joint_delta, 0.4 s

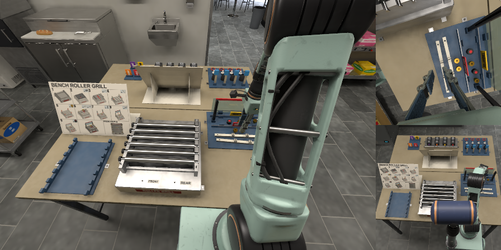R joints -6 26 -22 110 14 46 66, 472 -97 167, 0 0 -100, 100 0 0, 28. Torso joints 441. Base. Head 3 50. Camera -3 139 715, 64 3 -76, 5 -100 0

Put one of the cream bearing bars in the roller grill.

R500500500500500500500500 B509464501
